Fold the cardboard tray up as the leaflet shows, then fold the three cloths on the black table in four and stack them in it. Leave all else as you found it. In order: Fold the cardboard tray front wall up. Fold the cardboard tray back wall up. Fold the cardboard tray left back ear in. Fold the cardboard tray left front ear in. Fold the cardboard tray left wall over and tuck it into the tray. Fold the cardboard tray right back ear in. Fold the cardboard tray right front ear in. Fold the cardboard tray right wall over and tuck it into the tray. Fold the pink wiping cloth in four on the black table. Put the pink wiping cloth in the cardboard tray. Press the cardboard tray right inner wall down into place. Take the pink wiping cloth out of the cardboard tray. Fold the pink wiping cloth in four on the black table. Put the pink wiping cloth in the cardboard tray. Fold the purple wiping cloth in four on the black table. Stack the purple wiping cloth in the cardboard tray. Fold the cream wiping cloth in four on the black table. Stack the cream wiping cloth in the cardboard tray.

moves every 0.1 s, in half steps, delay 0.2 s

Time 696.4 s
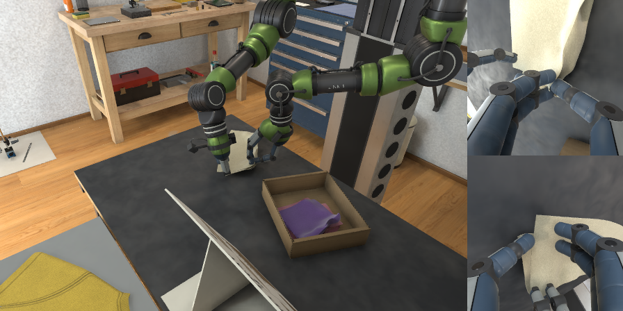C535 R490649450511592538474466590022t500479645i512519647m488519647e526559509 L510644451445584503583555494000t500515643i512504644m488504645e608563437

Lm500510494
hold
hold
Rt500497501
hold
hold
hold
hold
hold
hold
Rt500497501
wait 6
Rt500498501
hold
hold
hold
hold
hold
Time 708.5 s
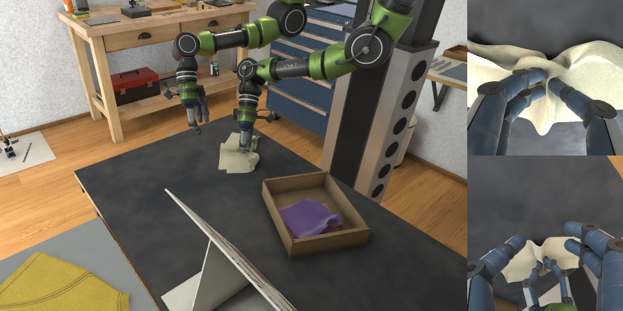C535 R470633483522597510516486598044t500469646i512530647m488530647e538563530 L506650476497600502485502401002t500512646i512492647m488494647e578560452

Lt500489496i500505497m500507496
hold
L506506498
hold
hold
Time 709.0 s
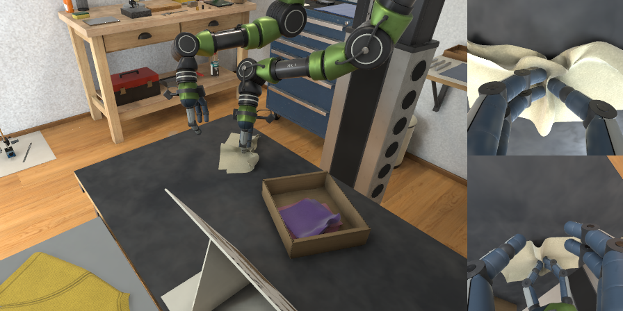C535 R470633483523597510516486598044t500469646i512530647m488530647e538563530 L506651476497600502485502401000t500511645i512493646m488495647e578560452

L506508498
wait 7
R506496498 Lt500487494i500509496m500512495
R512494498497500499500t500499500i500501500m500501500 L506506498t500480490i500514493m500517491
R516492497 Li500515493
R516492497496500499500 L506504498t500480490m500517491
R516492497 L506500498503500501500
R516492497497500499500t500499500i500501500 L505494496504500505500
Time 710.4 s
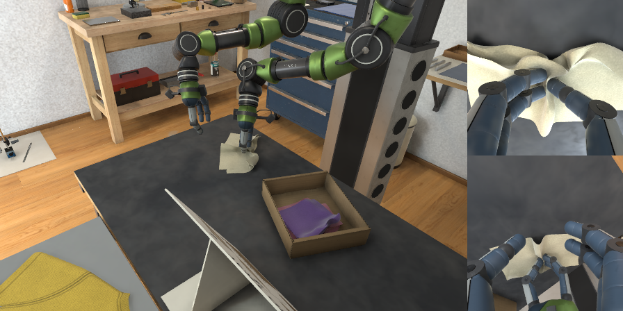C535 R472633482523597509516487598045t500468646i512531647m488531647e539563531 L506651476496600502485502401000t500510645i512494646m488495646e578560452

R518492496497500499500 L505488496505500507500
R517490494497500499500m500501500 L505480496505502509500
R518490496496500499500 L506478498503500509500
R516492497 L506476498503500509500
R516492497 L504474499504500511500
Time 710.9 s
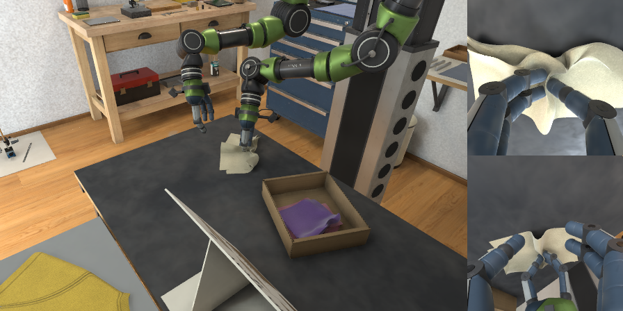C535 R475631482524597507515489598047t500467646i512531647m488531647e542564532 L506649476493600505484504401000t500510645i512494646m488495646e582561450

R516492497497500499500t500499500i500501500m500501500 L504472499504500511500
R516492497 L504470499504500511500
R516492497496500499500 L504470499502500512500
R516492497i500501500 L504468499502500512500
R516492497496502499500 L504468499504500511500
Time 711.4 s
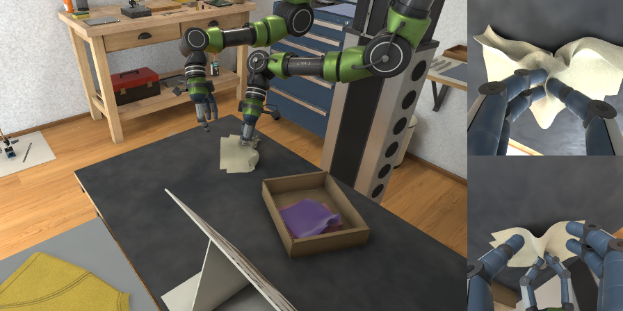C535 R478629481524597505515491598048t500467646i512532647m488532647e544564533 L506643475485599508484505401000t500510645i512494646m488496646e588562446

L504476499
R508498497
hold
hold
hold
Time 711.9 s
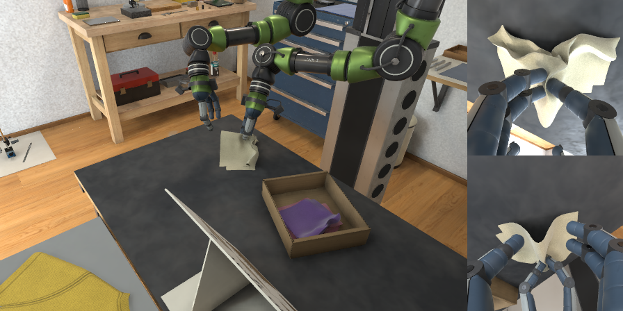C535 R480628480525597502516493598049t500467646i512533647m488532647e546564534 L507638475479597509484506402000t500510644i512494646m488496646e593563443

R503498501 L503498501
hold
hold
R514500497500498500500 L502500499498498501500
R525502493499496498500t500499500i500501500m500501500 L502500499499498503500
R535504490 L504500499
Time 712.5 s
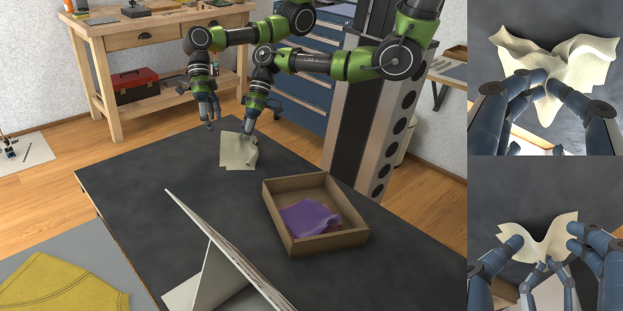C535 R480628480525597503516493598049t500467646i512533647m488532647e546564534 L506638475479597509484506402000t500510645i512494646m488496646e593563443

R534506488497496499500 L504500501501498502500
R532508489497496499500 L504500501501498502500
R529510492497494499500t500499500m500501500 L504500501501498502500
R525512493 L504500499501498502500
R523512494497496499500 L502500499501498502500
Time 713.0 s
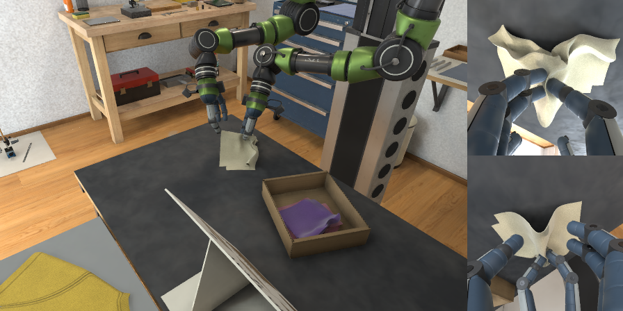C535 R486630478526597502513494599050t500466646i512533647m488533647e549563536 L507638475478597509485505401000t500510644i512494646m488496646e593563443

R520512495 L502498499501498502500
R518514498 L502498499501498502500
R515518499 L504498499501498502500
R515522499 L504500501501498502500
R512524498498500501500 L503500501
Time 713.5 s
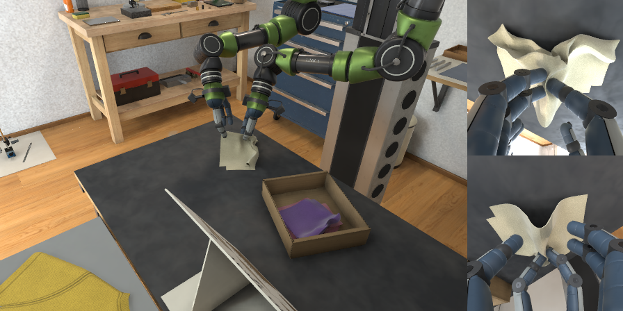C535 R491633477526596502511495599051t500465646i512533647m488533647e551563537 L507638475476597509487506401000t500510644i512494646m488496646e594563443

R512526498t500501500
R508528499
R509528501498500501500
R504518501
R504508501
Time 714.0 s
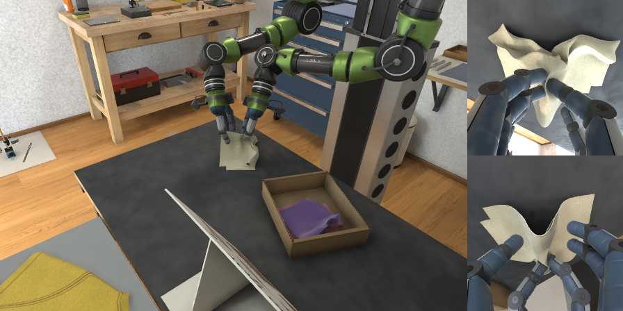C535 R493639477526596501511496599050t500466646i512533647m488533647e551563538 L507638475476597509487506401000t500510644i512494646m488496646e594563443

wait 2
Rt500505500i500495500m500495500
Rm500494500
Rt500506500i500494500
Rt500506500i500494500m500494500
Rt500506500i500494500m500494500
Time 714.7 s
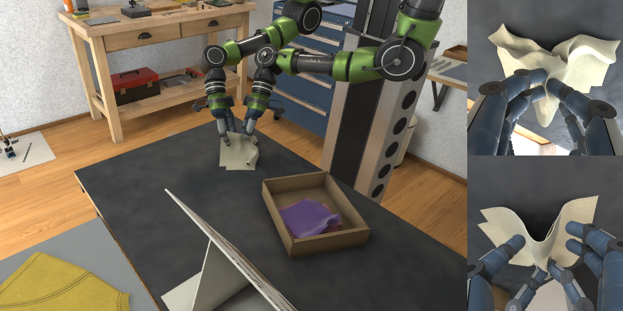C535 R493640477526597500511497599044t500469646i512530647m488530647e551563538 L507638475476597509487506401000t500510644i512494646m488496646e594563443

Rt500506500i500494500m500494500
Rt500506500i500494500m500494500
Rt500506500i500494500m500494500
Rt500506500i500494500m500494500
Rt500506500i500494500m500493500
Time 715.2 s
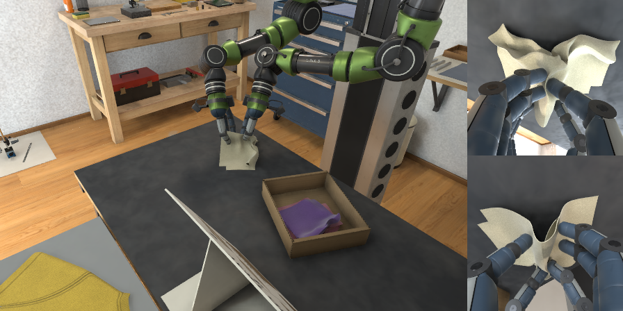C535 R493640477526597500511497599027t500478646i512522647m488522647e551563538 L507638475476597509487506401000t500510645i512494646m488496646e594563443

Rt500506500i500494500m500493500
Rt500506500i500494500m500493500
Rt500506499i500494499m500493499
Rt500506499i500494499m500493499
Rt500506500i500494500m500494500
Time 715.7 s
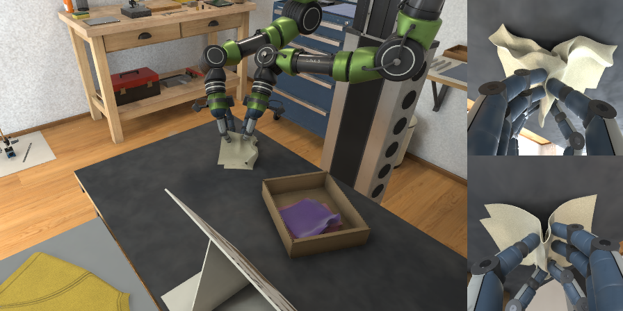C535 R493640477526597500511497599009t500487646i512514647m488513647e551563538 L507638475476597509487506401000t500510644i512494646m488496646e594563443

Ri500495500m500495500
Rt500505500i500495500m500494500
Rt500502499i500493499m500492499
Ri500492499
Rt500505498i500496498m500495498
Rt500513495i500492496m500490495
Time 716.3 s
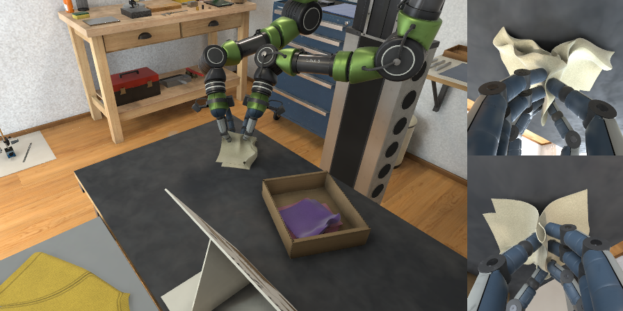C535 R493640477526597500511497599000t500490647i512507648m488506649e551563538 L507638475476597509487506401000t500510644i512494646m488496646e594563443

Rt500521490i500487493m500485492
Rt500525487i500483491m500481490
hold
hold
Rt500523488
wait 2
R502492499 L502496499501498502500
R502486499503500501500 L504492499
R502478499504500501500 L504488499
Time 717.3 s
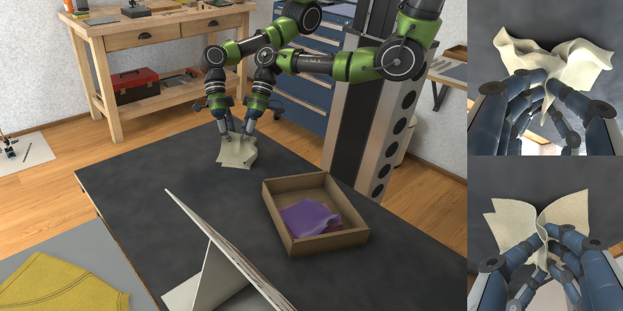C535 R493640477526597500511497599000t500491646i512506647m488507649e551563538 L507638475476597509487506401000t500510644i512494646m488496646e594563443

R503476501 L504486499502498499500
R503474501504500499500 L504484499
R503472501504500499500 L503480497502498499500
R501470497506498500500 L503478497504498499500
R501466496506496500500 L502474495506496500500
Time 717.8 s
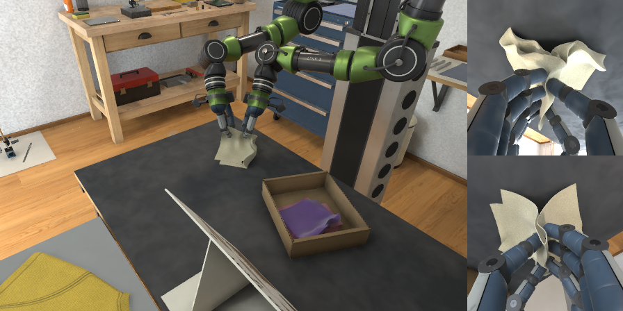C535 R493636477526596503511494599000t500491646i512506647m488507649e552563538 L507635475475596510489507401000t500510644i512494646m488496646e595563442

R499464492508496499500 L502470495506496500500
R499462490508496499500 L502466493506496500500
R498462488508496499500 L501462491506496500500
R498462488506496500500 L500462489506494500500
R500462487506496498500 L501462491508494499500
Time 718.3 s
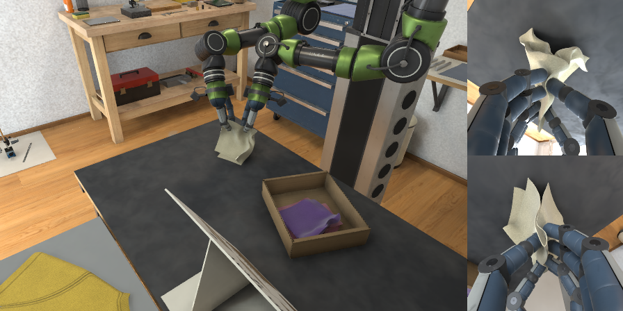C535 R493629476526596509508489599000t500491646i512506647m488507649e550563537 L507629474475596513491511401000t500510644i512494646m488496646e596563441

R502464487506496500500 L503464490
R507466485506494500500 L510468486506494498500
R514470480506492500500 L515470484506492500500
R522470473506490500500 L524472477506490500500
R530470466506490500500 L530470470504490501500
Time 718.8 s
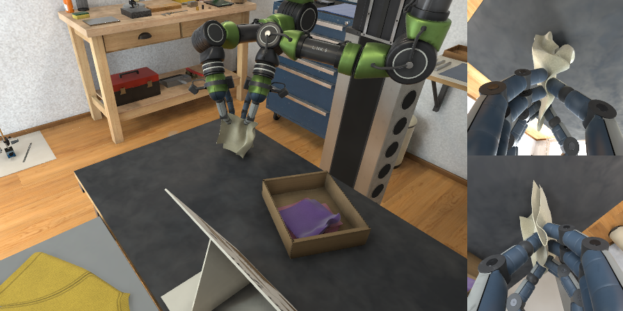C535 R493621473526596514505484599000t500491646i512506647m488507649e547563536 L507621471475595517495516401000t500510644i512494646m488496646e598563440

R538470459504490499500 L537472461504490501500
R543470453504490499500 L542472457504490501500
R545472448504490499500 L545474454504490499500
R546474445504490501500 L547476453504490499500
R548478445504490501500 L549478453504490499500
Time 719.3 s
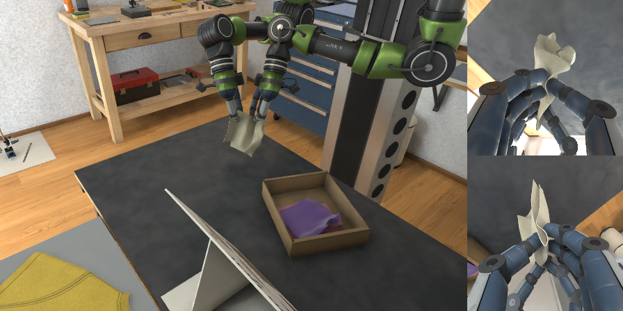C535 R500615465525595520497480598000t500491646i512506647m488507649e545564534 L514615464473595519502520402000t500510644i512494646m488496646e606563436

R549482446504490501500 L547482453504490501500
R546486450504490499500 L545486454504490501500
R543490453504490499500 L543490459504490501500
R540494458504490499500 L540494462504490501500
R537496461502490499500 L537498466502490499500
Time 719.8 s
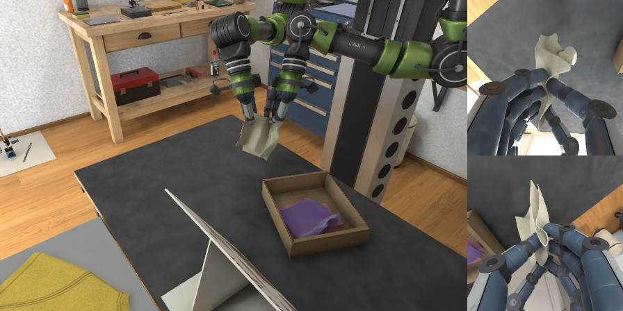C535 R509611453523594525490477597000t500491646i512506647m488507649e542563529 L524611454472594520510524403000t500510644i512494646m488496646e618562432

R536498464502490499500 L534500469502490499500
R534498465502490499500 L532500471502490499500
R532498465502490499500 L532500471503490501500
R533498467503490501500 L532500471501490502500
R533498467503490501500 L531500474501488502500
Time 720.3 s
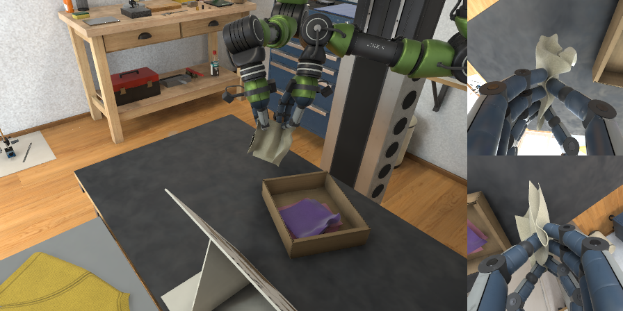C535 R517611445521593529483474595000t500491646i512506647m488507649e539563523 L531611447471593520517526405000t500510644i512494646m488496646e627560432

R532500470503490501500 L531500474502488499500
R531498468500490500500 L530498477502488499500
R529500473500490500500 L528498477502490499500
R519498481 L518500485
L511500494
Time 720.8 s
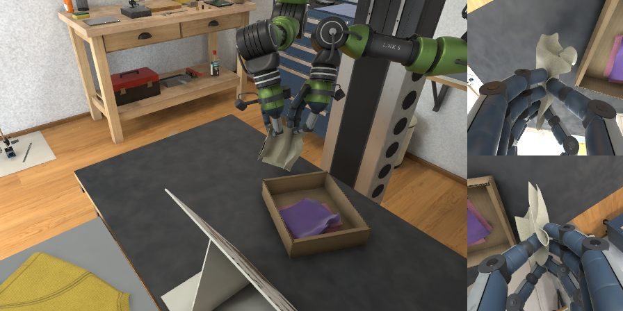C535 R524611437518593532476472593000t500491646i512506647m488507648e538562517 L537611440469593519525527407000t500510644i512494646m488496646e635557433

hold
hold
R501498502
hold
hold
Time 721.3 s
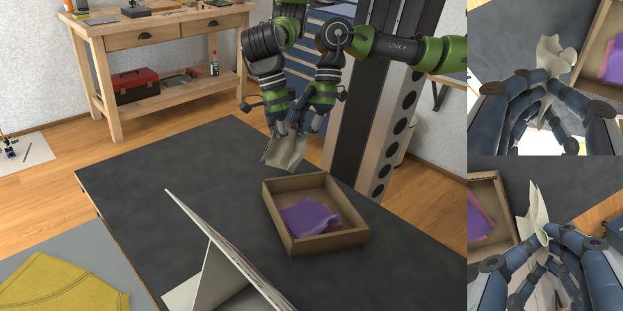C535 R525611435517593533474472592000t500491646i512506647m488507649e538562515 L539611439468593519526528408000t500510644i512494646m488496646e638556433

L501500502
L501500504
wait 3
L501500502
R503500501
R504506494502498499500 L502506495500498500500
R505512485502496499500 L504514488501496502500
R505518479 L506520481
R506520475501496502500 L506522476503496501500
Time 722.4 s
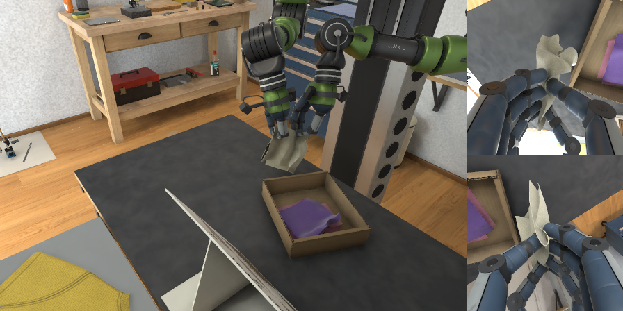C535 R526612435517593533473472592000t500491646i512506647m488507649e538562515 L539612439468593519527528408000t500510644i512494646m488496646e637556433

R508522474503496501500 L508522476
R509520471 L508520474502496499500
R509520471 L510522473
R509522471 L509522471501498502500
R510522469500498500500 L511522471
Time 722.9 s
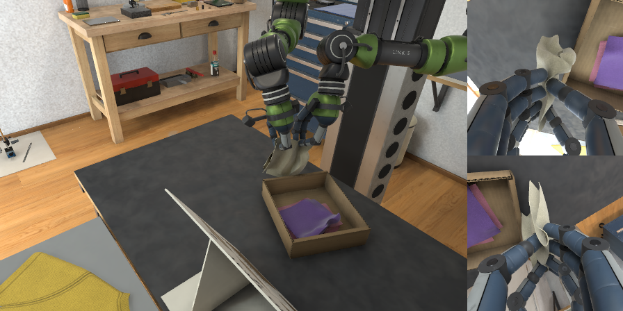C535 R527616429516592535471470591000t500491646i512506647m488507649e537560509 L540616433467592520529529409000t500510644i512494646m488496646e640555438

R510522469501500502500 L512522468
R511520466501500502500 L511522466502500499500
R512522468 L511522466
R510520469500500500500 L510522469
R510520469 L510522469498498501500
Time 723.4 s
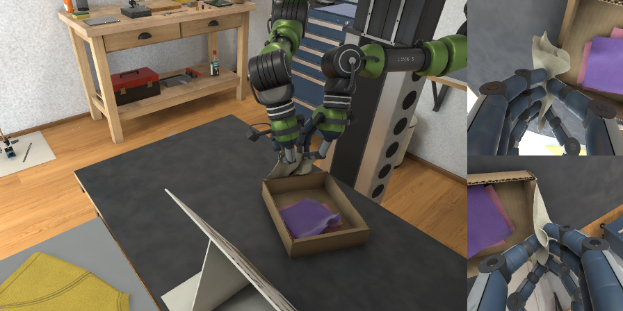C535 R529621421515592536471469590000t500491646i512506647m488507649e536558502 L542621426467592521529531409000t500509644i512494646m488496646e640555444

R510520469497500499500 L511520471
R510518469 L511520471
R509518471 L511520471497500499500
R509518471 L511520471
R510518473496500499500 L511520473496500499500
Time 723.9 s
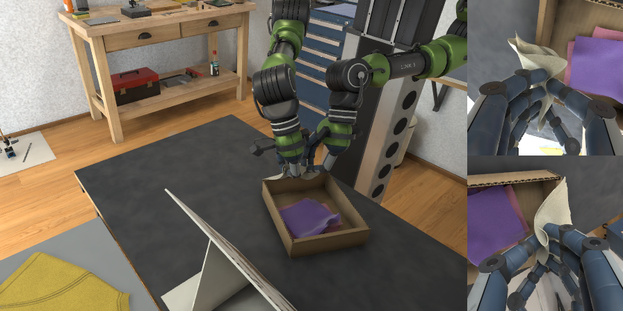C535 R531626414516592536470470591000t500491646i512506647m488507649e535555494 L545626419467592520530531410000t500509644i512494646m488496646e639555451

R510518473493500498500 L510518473494500500500
R510518473493500498500 L510518475493500498500
R510516473493500498500 L510518475493500498500
R508516476493500498500 L510518475493500498500
R507516478493500498500 L508518476493500498500
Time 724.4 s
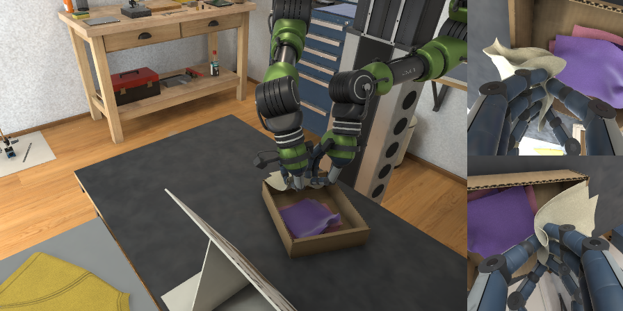C535 R533630408516593533470472591000t500492646i512506647m488507649e535551488 L547631412467593518530528409000t500509644i512494646m488496646e636555455

R507518478493500498500 L507518478493500498500
R507516478493500498500 L508516480492500496500
R507516478493500498500 L508516480492500496500
R506516481493500498500 L508516480492500496500
R506514481490500497500 L506516481493500498500
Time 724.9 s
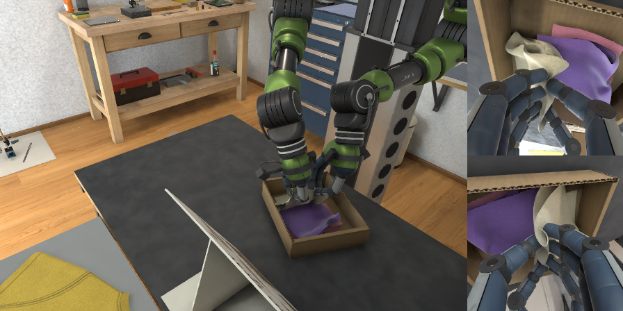C535 R535634402518594529469477592000t500492646i512506647m488507649e535548482 L548635406469594513530523407000t500509644i512494646m488496646e633556456

R505514483490500497500 L507516483493500498500
R507512483490502497500 L507514483491500499500
R505512483493500498500 L507514485490498497500
R505512485493500498500 L505514485490500497500
R505512485491500499500 L505512485492500496500
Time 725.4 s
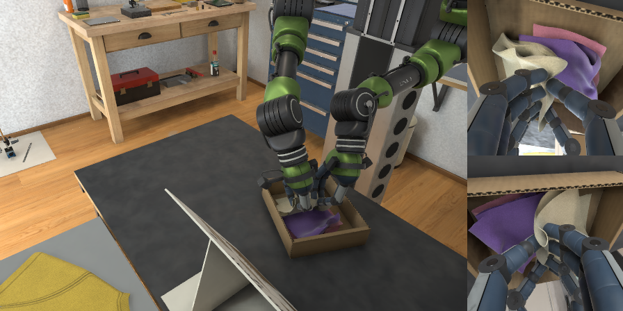C535 R536638398520595523469483594000t500492646i512506647m488507649e534545478 L549638402470595508530517406000t500509644i512494646m488496646e631557457

R505512485490500497500 L505512485493500498500
R504510488492500496500 L506510487493500498500
R504506492495500498500 L504506492
hold
hold
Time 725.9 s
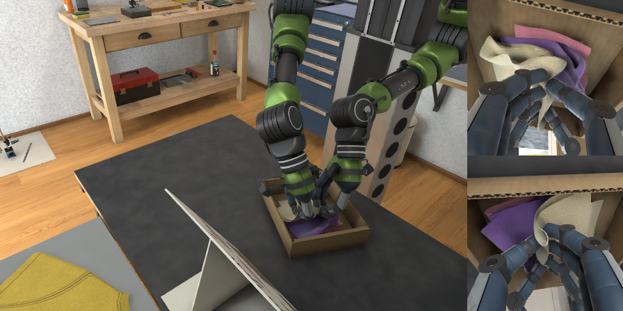C535 R537641394521596519469489594000t500492646i512506647m488507648e533542474 L551641398472596503530512405000t500509644i512494646m488496646e630557456

R501498502
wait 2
Rt500522488 Lm500516492
Rt500517491i500488494m500485492 Lt500486493i500510495m500511494
Rt500506496i500497497m500495496 Lt500495498i500502499m500501498
Rt500498499i500503499m500502498 Lt500501501i500496501m500495500
Rt500497499i500504499m500503498 Lt500502501i500495501m500494501
Rt500496500m500503499 Lt500503501i500495501m500494501
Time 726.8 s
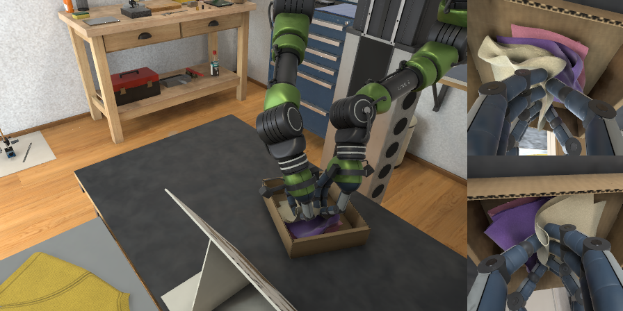C535 R537641393521596518469489594000t500491646i512507647m488508648e533541473 L551641398472596502530511405000t500509644i512494646m488494646e630557456

Rt500495500i500505500m500505500 Lt500505501i500494501m500493501
Li500496500m500496500
hold
Lt500501500
Rt500497500i500503500m500503500 Lt500503500i500497500m500497500
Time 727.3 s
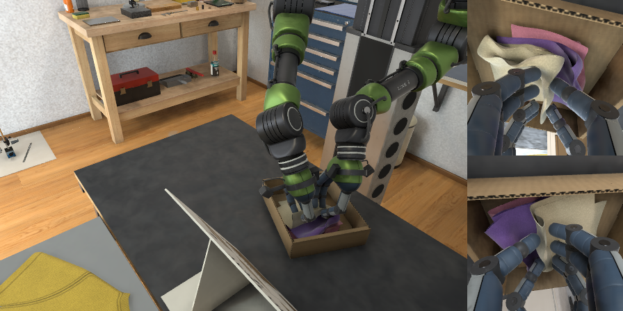C535 R537641393521596518469489594011t500485645i512513646m488513647e533541473 L551641398472596502530511405011t500515646i512487647m488486647e630557456

R501496502m500503500 Li500497500
Rt500496500i500504500m500504500 L501496502t500503500i500497500m500497500
R501494504t500495500i500505500m500505500 Lt500504500i500495500m500495500
R501494504 L501492502i500496500m500496500
R501488504t500498500 L501488502
R501480502 L501480502
R501468502 L501468502
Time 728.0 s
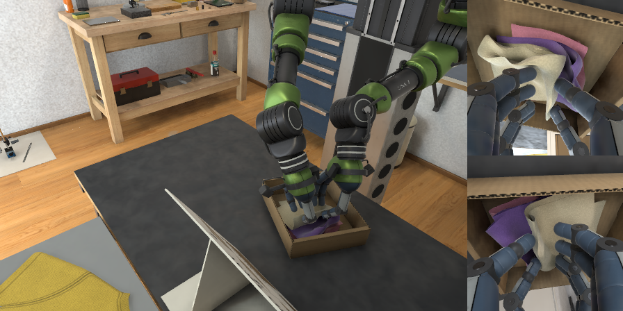C535 R537641393521596518469489594023t500479645i512519646m488519647e533542474 L551641398472596502530511405021t500520646i512481647m488481647e630557456

R501460502 L501458502
R501452504 L501452502
R501448502 L501450502
R501450502 L501452502
R499454503t500499500 L501454502
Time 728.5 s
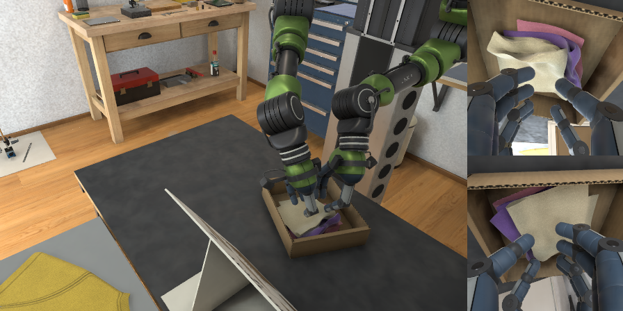C535 R537634393521596518469490594024t500479645i512520646m488520647e534546479 L551634398472596502530511405023t500521646i512480647m488480647e632556457

R495460504501494504500 L504462505504498499500
R489464506505488507500i500501500m500501500 L507466508508496499500
R479468507505484509500t500499500 L514470514512494498500
R470470511506484511500t500499500i500502500m500502500 L519472519512494498500
R461474516506484511500t500499500 L523476524512494498500
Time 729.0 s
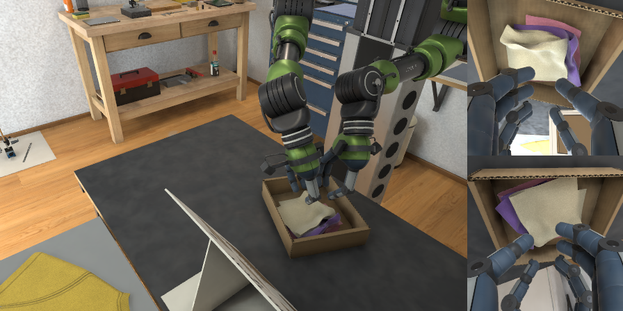C535 R536625394519596519467488594025t500478645i512520646m488520647e535548482 L551625398473596504531513406023t500521646i512480647m488480647e633556459

R457474522506484511500t500498500i500502500m500502500 L524478525513494500500
R454476527506482511500 L519482523513494500500
R456478533506482511500 L512488521513492500500
R458482538504478511500m500501500 L504494518512488498500
R459484545504474511500t500499500i500501500m500501500 L498498518512480498500i500501500m500501500
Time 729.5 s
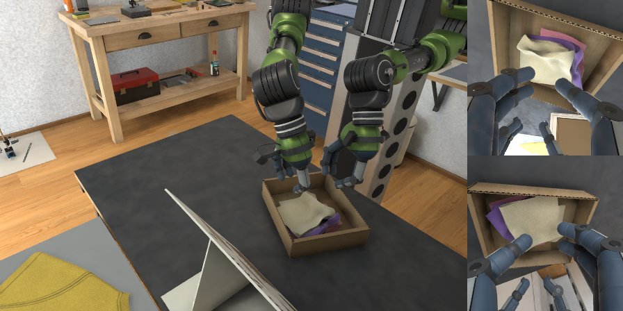C535 R528619397509597525457482588029t500476645i512523646m488523647e533548482 L556620402473596512536521409023t500521646i512480647m488480647e634554462

R454484557504470511500 L493500517511476500500
R449484565505470513500t500499500i500501500m500501500 L491500522511474500500
R447484576505470513500i500501500 L490502525511474500500
R442486582505470513500t500499500i500501500m500501500 L489502527511474500500t500499500
R440486587505470513500 L489502527513472500500
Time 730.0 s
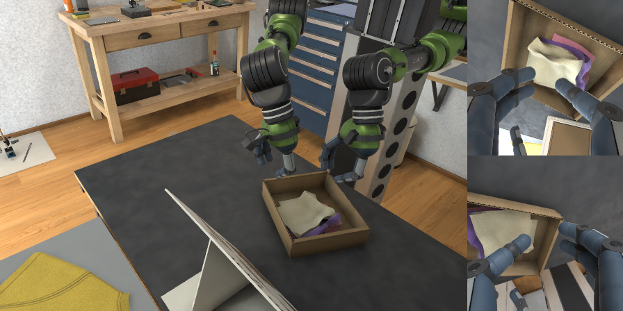C535 R518616406496596528442475578032t500475645i512524646m488524647e532551488 L555620406471594516548529417023t500521646i512481647m488481647e633555461

R439488592505468513500t500499500i500501500m500501500 L487502528513474500500i500501500m500501500
R440490594507468513500 L486504526511474500500
R442492595507468513500t500499500i500501500m500501500 L486504526510474499500
R444494592507470514500i500501500 L488504526510474499500
R447496591505470513500t500499500i500501500m500501500 L487502524511472500500t500499500i500501500m500501500
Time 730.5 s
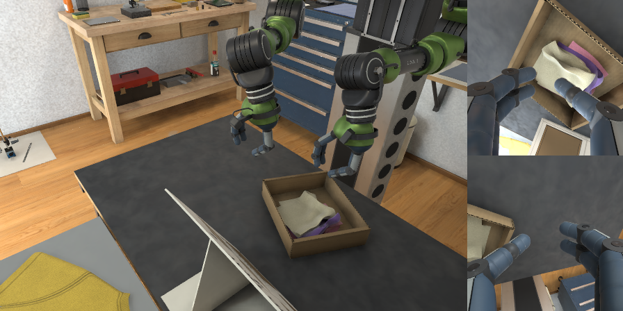C535 R504613425480594527429467562034t500474645i512525647m488525647e533557502 L552621411468593518563535431021t500520646i512481647m488481647e633556457

R451496588504472511500 L490504520509472501500
R454498584501472510500 L490504519508472504500t500498500
R456498584501472510500 L490504519508472504500t500499500i500501500m500501500
R457500583501472510500t500499500i500501500m500501500 L489502517506472504500t500498500
R457500583501474510500 L488502513505470502500t500499500i500501500m500501500
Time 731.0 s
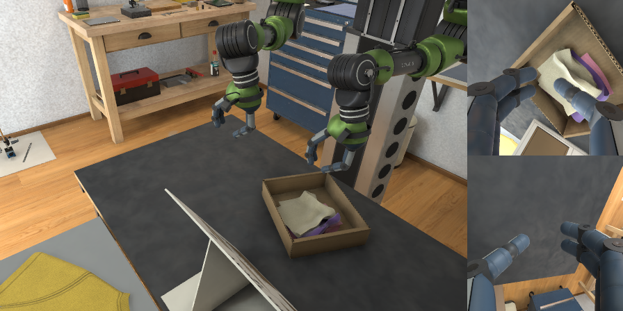C535 R492612444466591523420459544036t500473646i512526647m488526647e535561515 L549622416464592517576540448019t500519646i512482647m488482647e633556455

R460500584501474510500i500501500 L486504514505472502500
R460500584501474508500 L484504510505470502500i500501500m500501500
R462500584501472508500t500499500i500501500m500501500 L484504510506472504500t500499500
R462500584501472508500 L484504508506472504500i500501500m500501500
R462500584501472510500 L484504508506472504500t500499499
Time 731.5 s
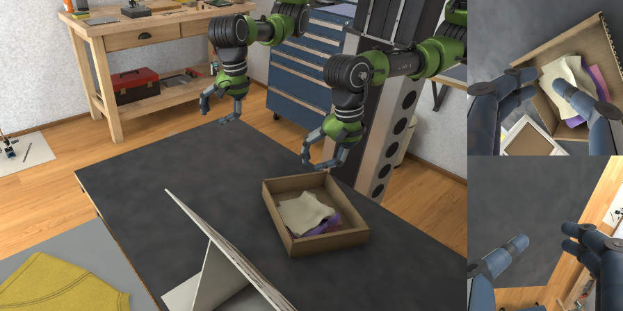C535 R482612461456588515416453527038t500472646i512527647m488527647e541563528 L546623418458590512584543467017t500517646i512483647m488483647e633557453

R464500585501474510500 L483504506505470502500i500501500m500501500
R467498580501476510500 L483504506505472502500
R480498556500482506500 L489504504503480501500
R491498529
Lt500500501
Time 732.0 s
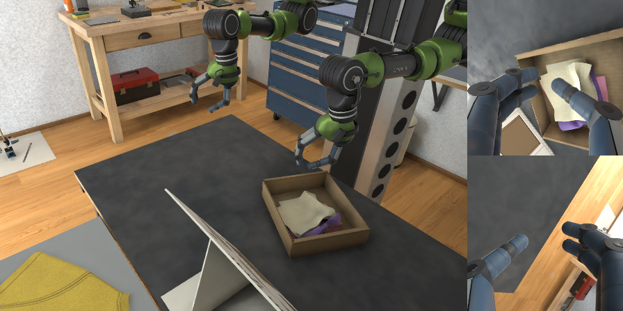C535 R474612479448585506415448510039t500471646i512528647m488528647e549563538 L542624420454589506588546488014t500516645i512485646m488484646e632558451

R501500502
hold
hold
hold
L490510495501492502500
